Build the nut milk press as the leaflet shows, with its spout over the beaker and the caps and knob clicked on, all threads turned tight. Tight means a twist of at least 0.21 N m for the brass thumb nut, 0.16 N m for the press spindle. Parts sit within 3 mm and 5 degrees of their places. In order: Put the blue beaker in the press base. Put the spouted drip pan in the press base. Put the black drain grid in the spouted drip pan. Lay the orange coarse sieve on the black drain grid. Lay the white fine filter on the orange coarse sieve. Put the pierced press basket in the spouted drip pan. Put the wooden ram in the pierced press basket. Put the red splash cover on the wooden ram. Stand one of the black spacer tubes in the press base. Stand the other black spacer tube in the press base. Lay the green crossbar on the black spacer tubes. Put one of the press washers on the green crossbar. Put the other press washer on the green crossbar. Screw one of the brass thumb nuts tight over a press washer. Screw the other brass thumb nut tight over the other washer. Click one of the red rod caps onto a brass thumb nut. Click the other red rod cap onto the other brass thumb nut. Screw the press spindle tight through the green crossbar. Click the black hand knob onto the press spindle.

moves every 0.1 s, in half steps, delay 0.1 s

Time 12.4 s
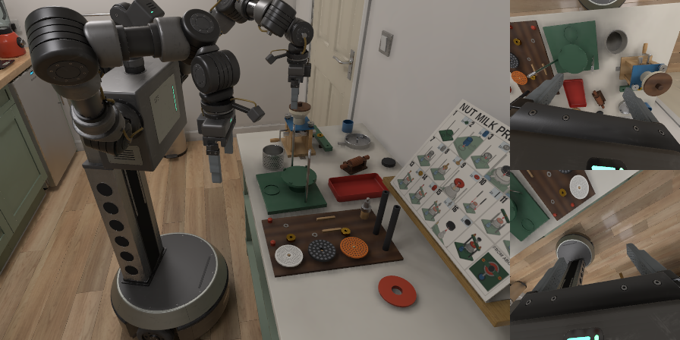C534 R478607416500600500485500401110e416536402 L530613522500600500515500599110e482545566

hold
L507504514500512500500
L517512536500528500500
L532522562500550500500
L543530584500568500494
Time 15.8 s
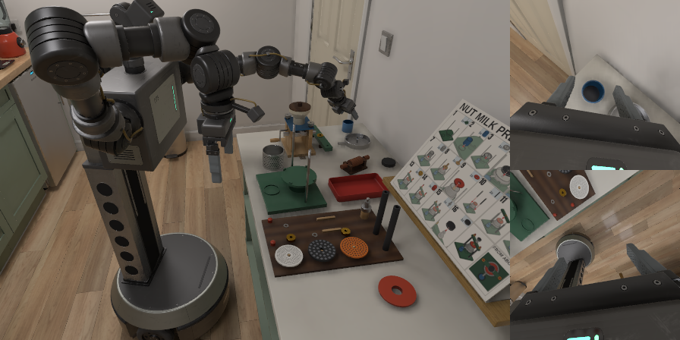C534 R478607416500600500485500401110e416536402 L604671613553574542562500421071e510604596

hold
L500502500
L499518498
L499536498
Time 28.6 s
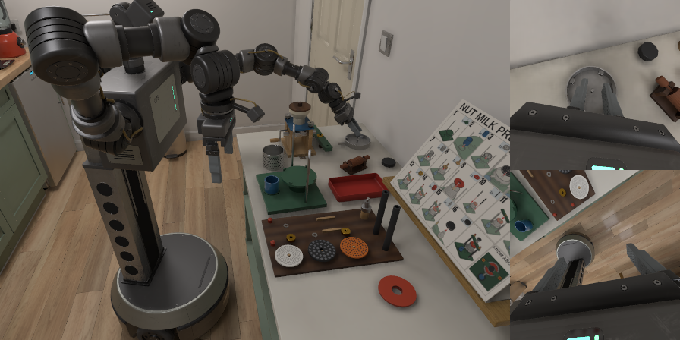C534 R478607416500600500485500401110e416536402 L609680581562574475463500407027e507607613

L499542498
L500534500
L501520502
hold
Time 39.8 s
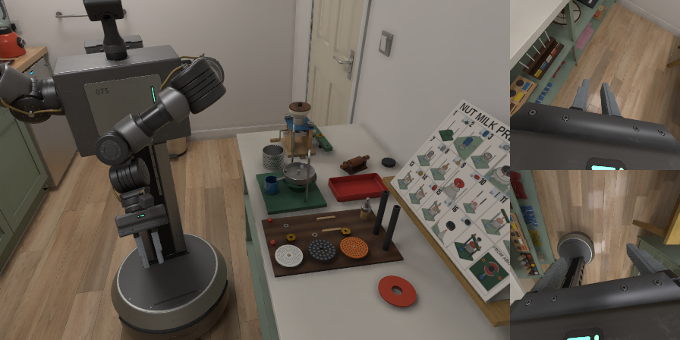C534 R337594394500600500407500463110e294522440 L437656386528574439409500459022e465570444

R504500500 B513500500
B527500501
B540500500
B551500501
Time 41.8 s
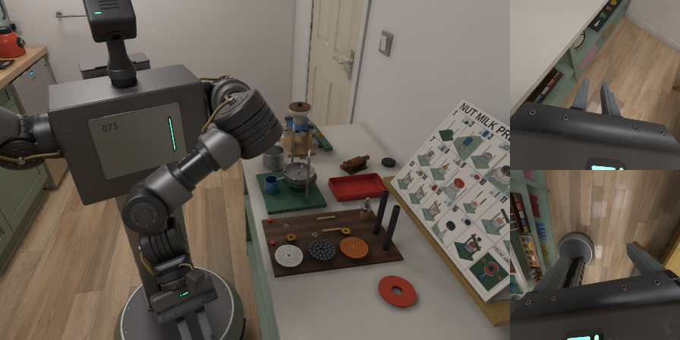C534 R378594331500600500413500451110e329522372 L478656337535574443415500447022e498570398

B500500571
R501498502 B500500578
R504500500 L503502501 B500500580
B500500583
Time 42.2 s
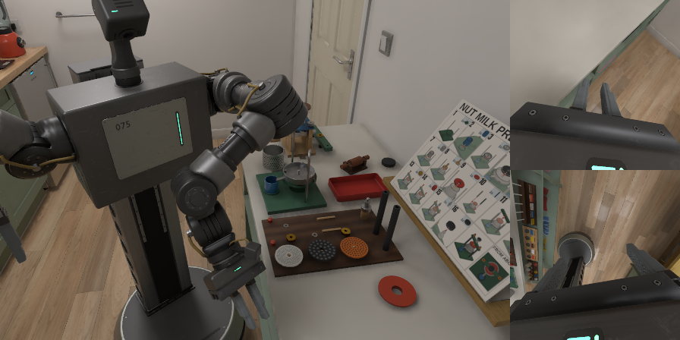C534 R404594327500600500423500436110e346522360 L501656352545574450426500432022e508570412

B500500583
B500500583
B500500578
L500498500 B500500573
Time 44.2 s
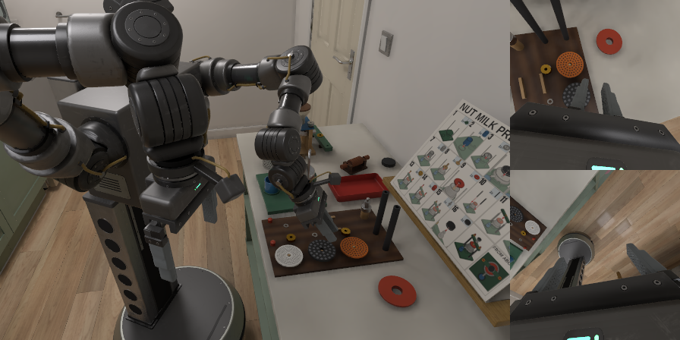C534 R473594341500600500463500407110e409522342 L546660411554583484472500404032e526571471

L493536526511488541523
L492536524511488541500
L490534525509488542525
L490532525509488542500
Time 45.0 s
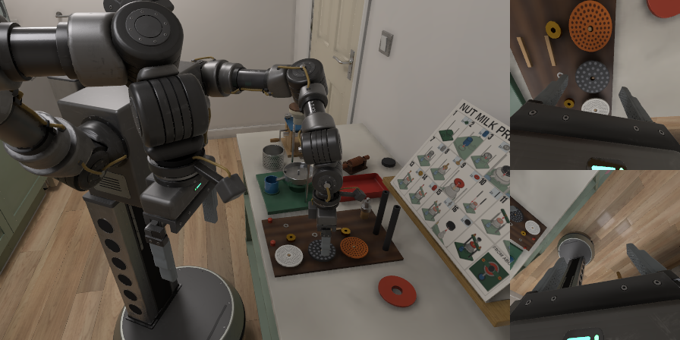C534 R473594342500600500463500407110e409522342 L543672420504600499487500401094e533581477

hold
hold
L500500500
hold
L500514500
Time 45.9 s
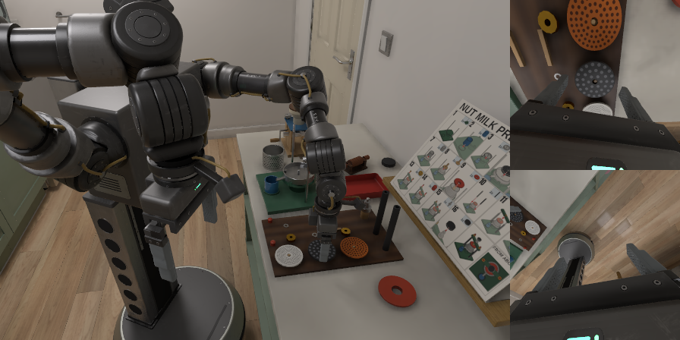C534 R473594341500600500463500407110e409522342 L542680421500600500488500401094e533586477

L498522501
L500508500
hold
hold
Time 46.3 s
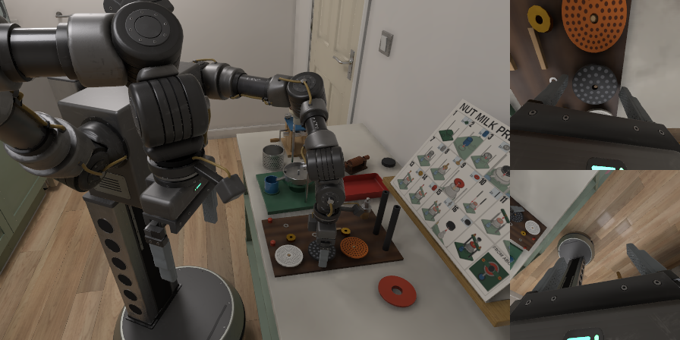C534 R473594341500600500463500407110e409522342 L542684421500600500488500401094e533590476

hold
L500500500500500500479
hold
hold
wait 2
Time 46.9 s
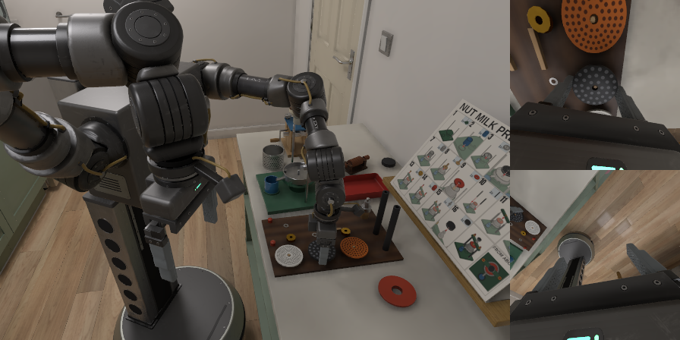C534 R473594341500600500463500407110e409522342 L542684421500600500488500401077e533590476

hold
L500500500500500500496
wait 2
L496472506
L492444515
L474428544
L455434573500500500500e529436573
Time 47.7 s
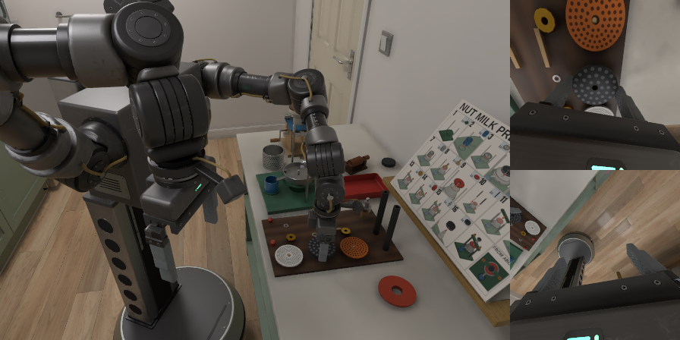C534 R473594341500600500463500407110e409522342 L542678422500600500488500401076e535584481

L445440593e528428584
L444442600e522432587
L447450606501498502500
L453458609
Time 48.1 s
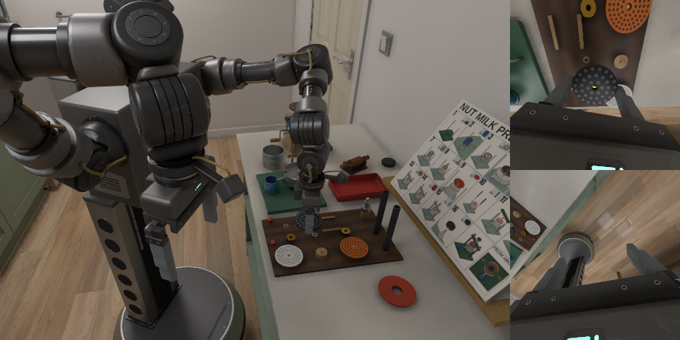C534 R473594342500600500463500407110e409522342 L531666440501600499488499401076e539572498

L461466617
L468476622
L475486623
L481492625e504488609
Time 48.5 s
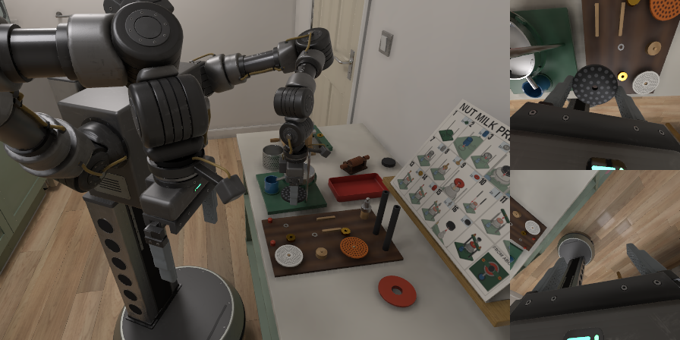C534 R473594341500600500463500407110e409522342 L524661459501600499489499401076e542569513

L490498625503498501500
L503504625e491490620
L527512616e484494619
L550518603e481506616
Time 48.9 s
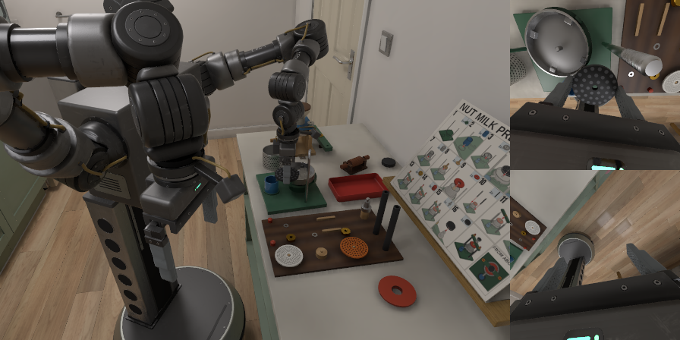C534 R473594341500600500463500407110e409522342 L522660486501600500490500401076e540566541

L563520570e486518585
L560518537
L539510512
L516504501
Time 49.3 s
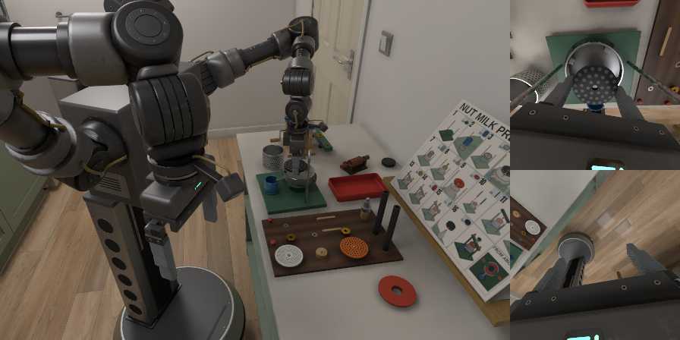C534 R473593342500600500463500407110e409522342 L533664498500600500490500401076e538570553

hold
hold
hold
L500502500
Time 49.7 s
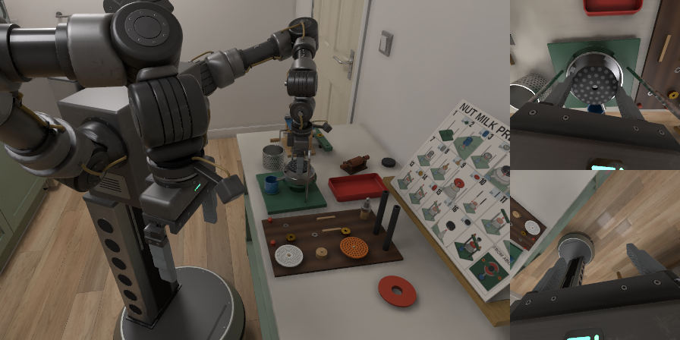C534 R473594341500600500463500407110e409522342 L534664498501600500490500401076e538570553

L500506500
L497510499499500503500
L496512500
L498514501
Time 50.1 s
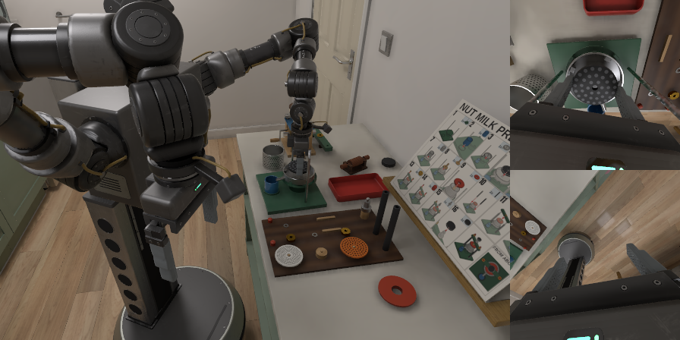C534 R473594341500600500463500407110e409522342 L534665498500600500490500401076e538571553

L501514502
L500512500
L500512500
L500512500
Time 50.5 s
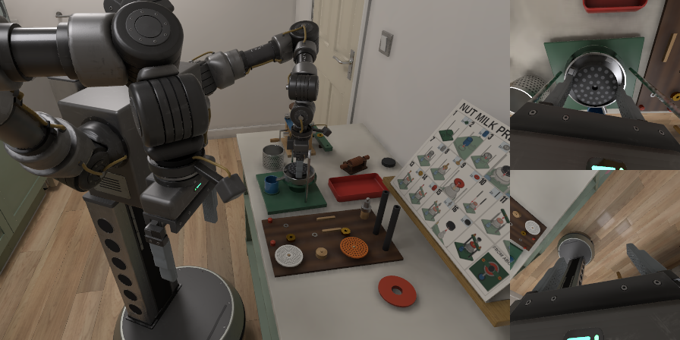C534 R473594342500600500463500407110e409522342 L534668498499600500490500401076e539573553

L500512500
L500512500
L500512500
L500500500500500500500
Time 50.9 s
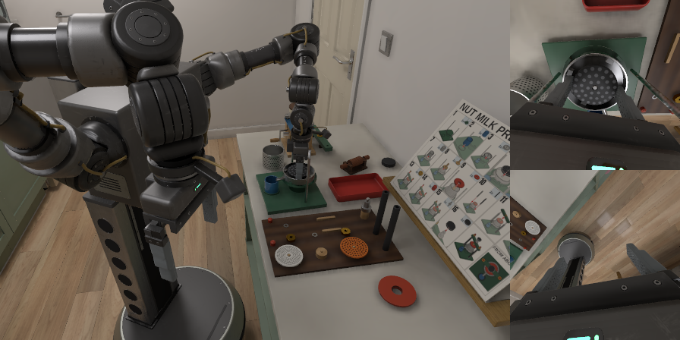C534 R473594342500600500463500407110e409522342 L534670498500600500490500400076e539574552

hold
hold
hold
hold
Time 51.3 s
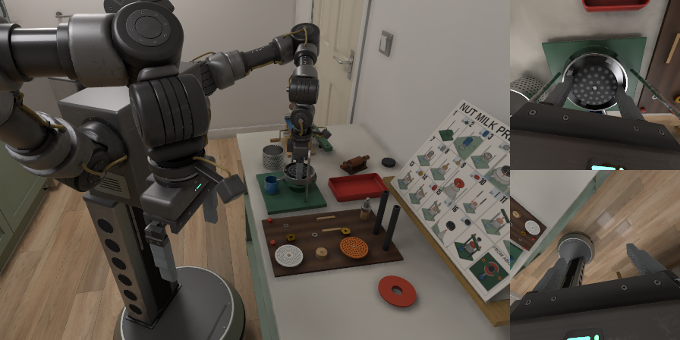C534 R473594342500600500463500407110e409522342 L534670498499600500490500400076e539574552

hold
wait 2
L502502499499500498500
hold
L501502502
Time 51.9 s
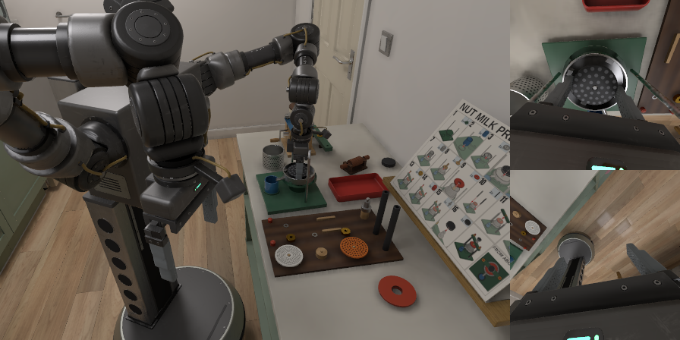C534 R473594342500600500463500407110e409522342 L534670498500600500490500400076e539574553

L499502503
hold
L496502502
L497502499
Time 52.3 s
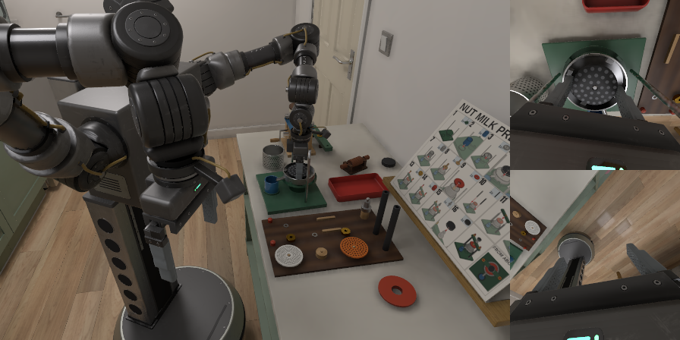C534 R473594341500600500463500407110e409522342 L534670498501600500490500400076e539574553

hold
L501502497
hold
L502502499
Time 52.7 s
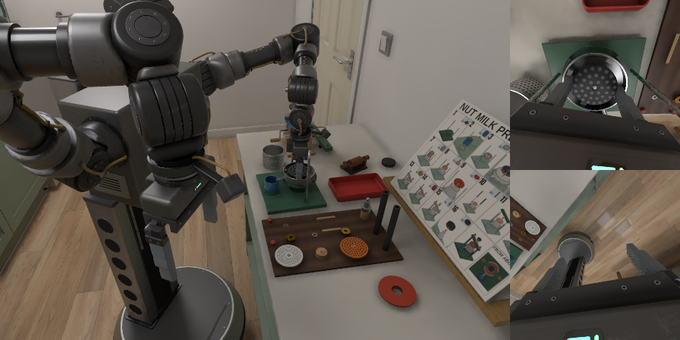C534 R473594342500600500463500407110e409522342 L534670498500600500490500400076e539574553

hold
L500504500
L500508500
L500512500
L500500500
hold
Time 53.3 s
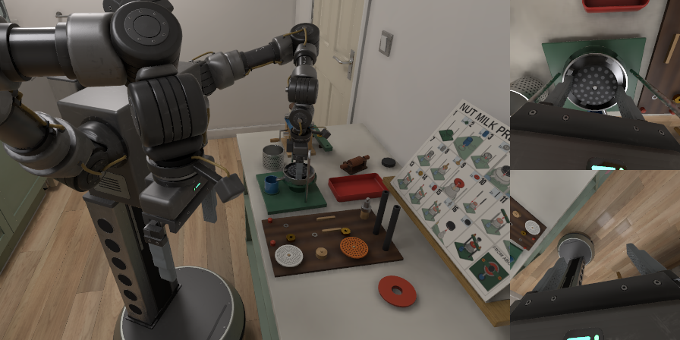C534 R473593342500600500463500407110e409522342 L534670498501600500490500400076e539574553

hold
hold
hold
hold
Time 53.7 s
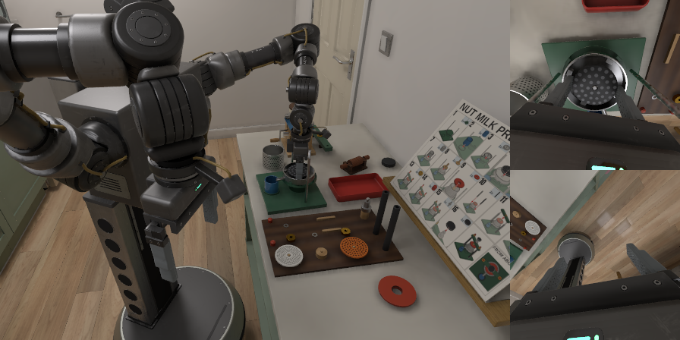C534 R473594341500600500463500407110e409522342 L534670498500600500490500400076e539574553

hold
L501502502
L503502501
L502504504
hold
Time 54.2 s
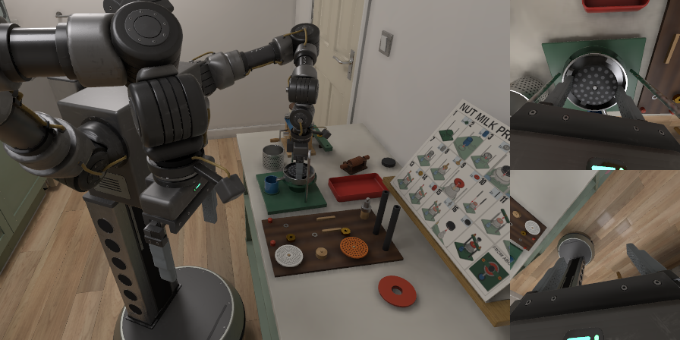C534 R473594341500600500463500407110e409522342 L534670498500600500490500400076e539574553

L498504505
L497504504
L496504502
L495504498
L496504497
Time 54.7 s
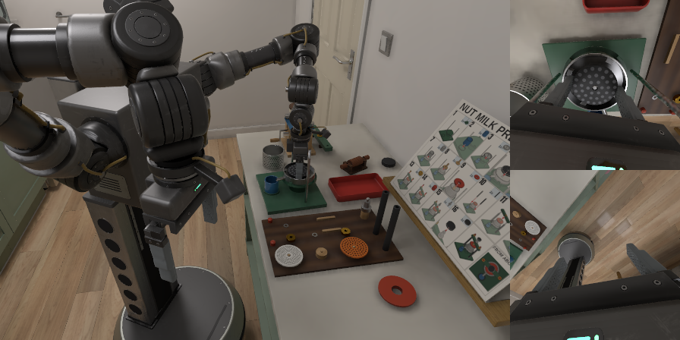C534 R473594341500600500463500407110e409522342 L534670498501600500490500401076e539574553

L498504496
L502504499
hold
L503504501
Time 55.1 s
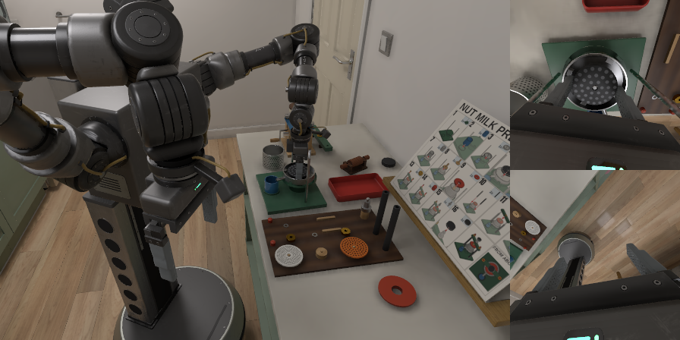C534 R473594342500600500463500407110e409522342 L534670498500600500490500400076e540575553

L501504502
L499508503
L499514503
L500500500
hold
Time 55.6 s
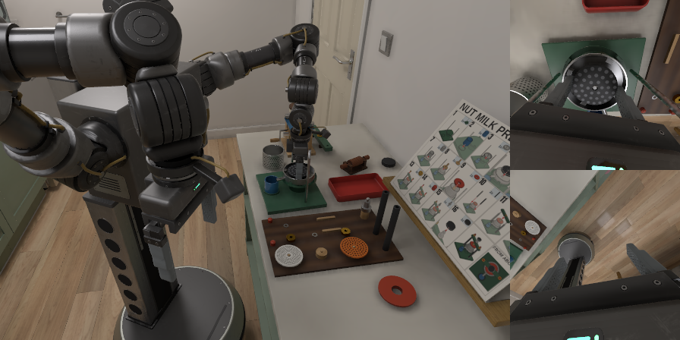C534 R473594341500600500463500407110e409522342 L534670498501600500490500400076e540575553

hold
hold
hold
hold
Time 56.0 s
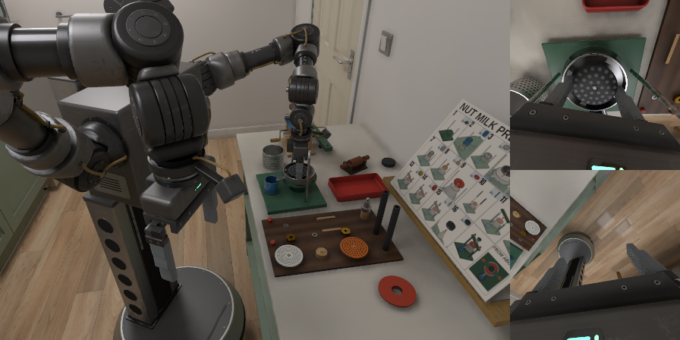C534 R473594341500600500463500407110e409522342 L534670498500600500490500400076e540575553

hold
L501502502501500502500
L504504503
hold
L501504506
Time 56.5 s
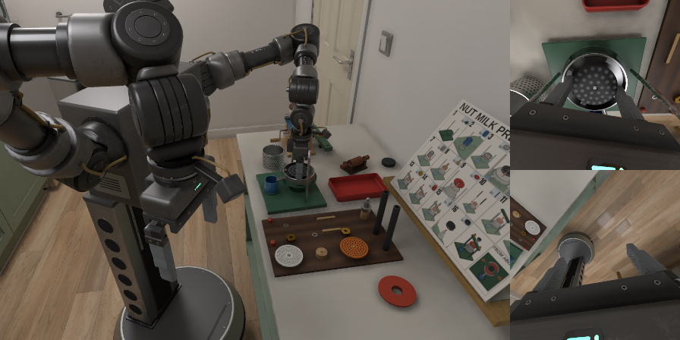C534 R473594341500600500463500407110e409522342 L534670498500600500490500401076e540575553

L496504506
L494504505
L494504501
L493504499
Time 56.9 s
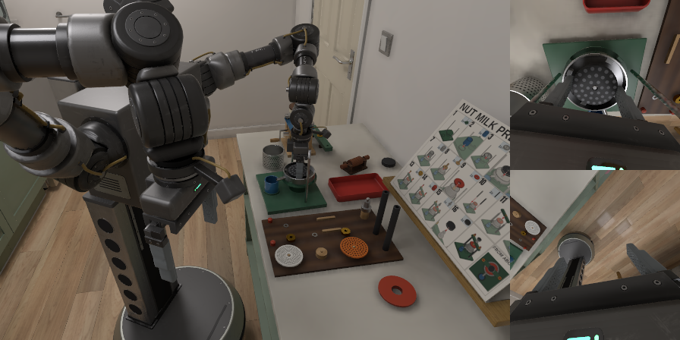C534 R473594341500600500463500407110e409522342 L534670498500600500490500401076e539575553

L496504495
L498504496
L501504497
L503504501
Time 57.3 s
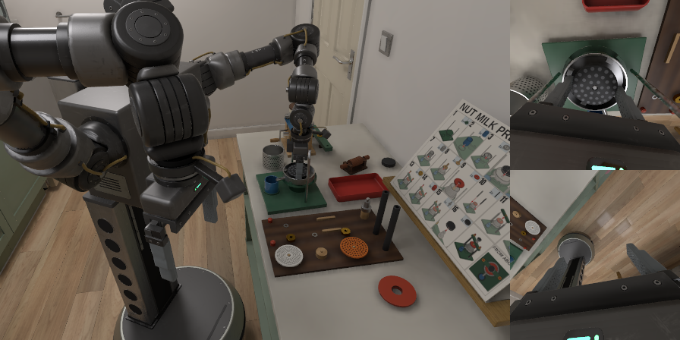C534 R473594342500600500463500407110e409522342 L534670498500600500490500401076e540575553

hold
L501506502
L499510503
L499514503
L501500502
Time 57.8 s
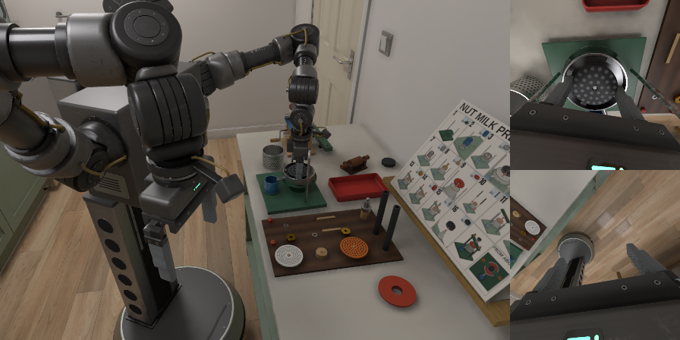C534 R473594341500600500463500407110e409522342 L534670498500600500490500401076e540575553

hold
hold
hold
hold
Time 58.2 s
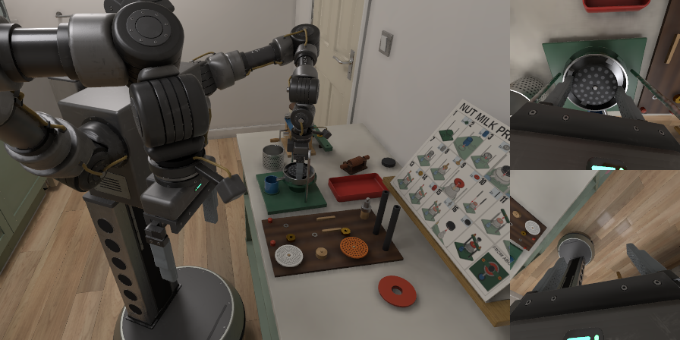C534 R473594342500600500463500407110e409522342 L534670498500600500490500400076e540575553

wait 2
L502502499
L502504499
L501506502
L500506504
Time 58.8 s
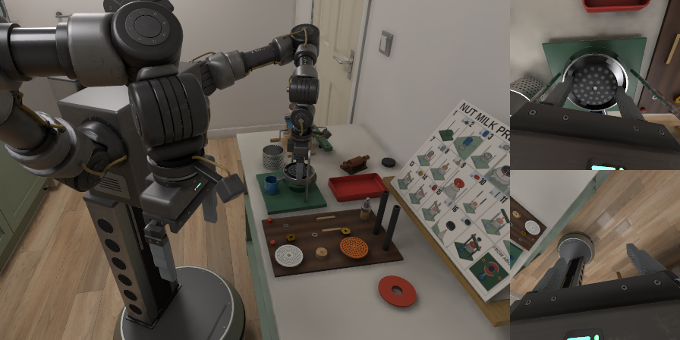C534 R473593342500600500463500407110e409522342 L534670498499600500490500401076e540575553

L495506504
L493506503
L492506502
L501500502500500500500
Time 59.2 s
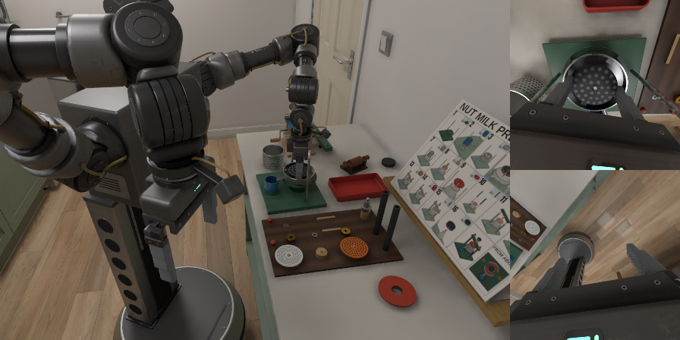C534 R473594341500600500463500407110e409522342 L534670498501600500490500401076e539575553

hold
L501500502
hold
hold
hold
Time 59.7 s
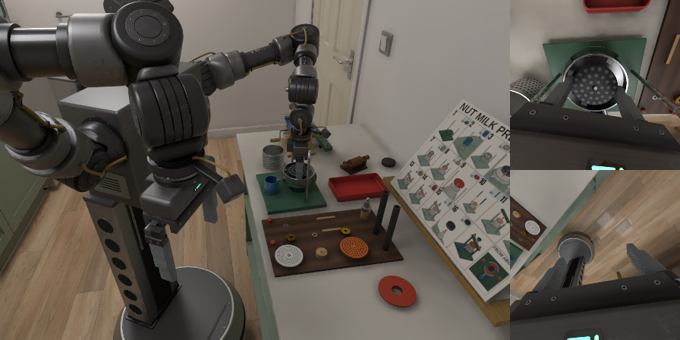C534 R473594341500600500463500407110e409522342 L534670499501600500490500400076e539575553

L498498501
L498496501500498500500
L500496500500486500500
L500496500500474500500
L500498500500466500500
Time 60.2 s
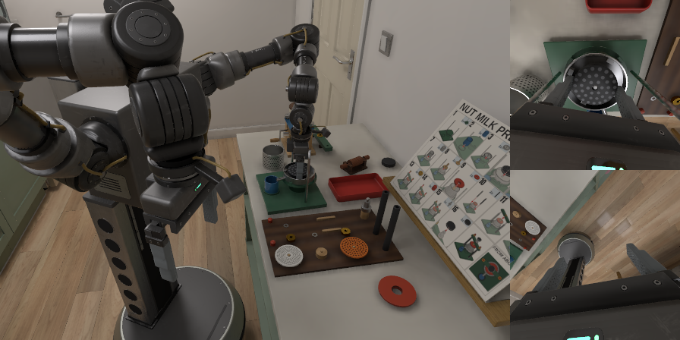C534 R473594341500600500463500407110e409522342 L534669499500600500495500400076e539575553

L500500500500464500500
L500500500500464500500
L500500500500466500500
L500500500500478500500
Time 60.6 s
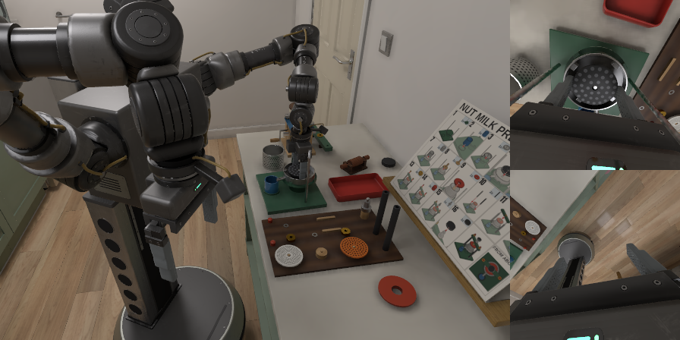C534 R473594342500600500463500407110e409522342 L534669499500600500520500402076e539575554

hold
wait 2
L500502500
L500508500
L500512500
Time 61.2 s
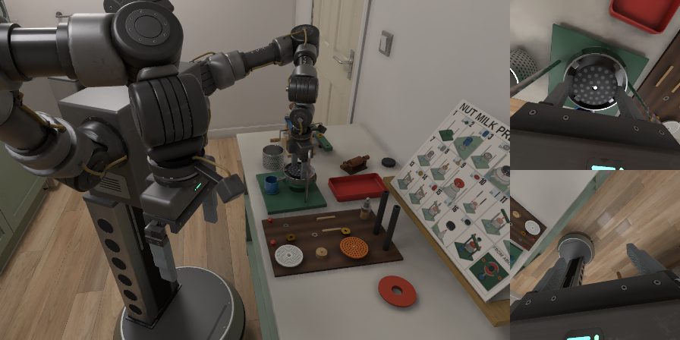C534 R473594342500600500463500407110e409522342 L534669498500600500526500403076e539575554

L500512500
L500512500
L500510500
hold
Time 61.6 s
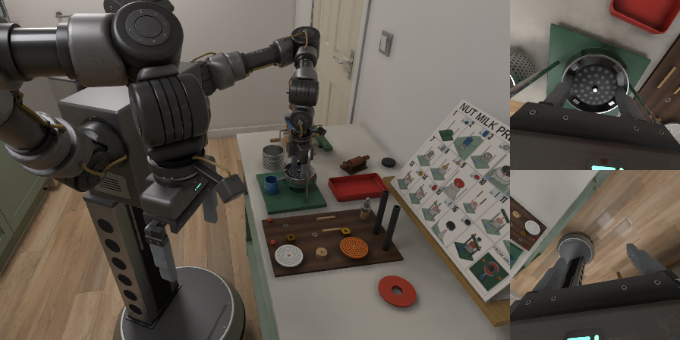C534 R473594342500600500463500407110e409522342 L534672499500600500526500403076e540578553

hold
L500502500501500502510
L500502500501500502503
L500502500500500500500
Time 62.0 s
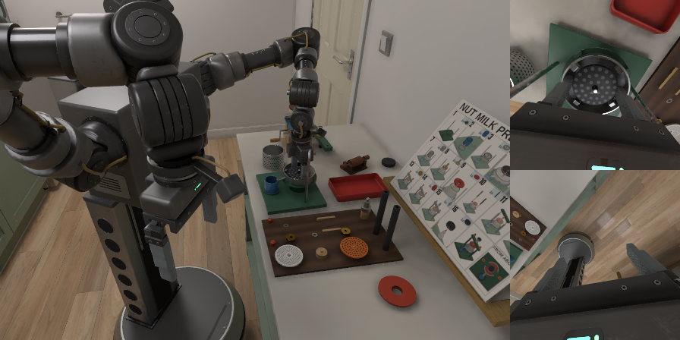C534 R473594342500600500463500407110e409522342 L534672498500600500526500403084e540578553

L498502501
hold
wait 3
L500496500
L500490500
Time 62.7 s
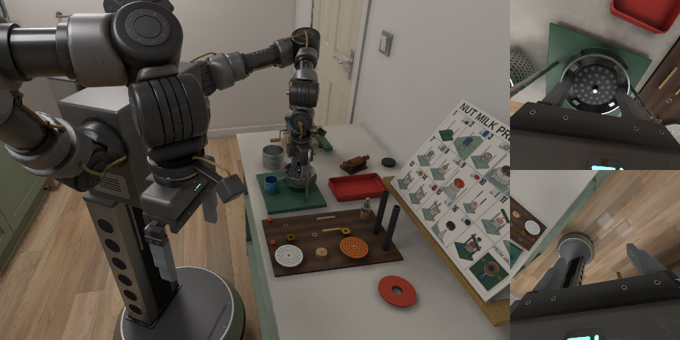C534 R473594341500600500463500407110e409522342 L534672498500600500526500403079e540578553

L500486500
L500488500
hold
L500498500
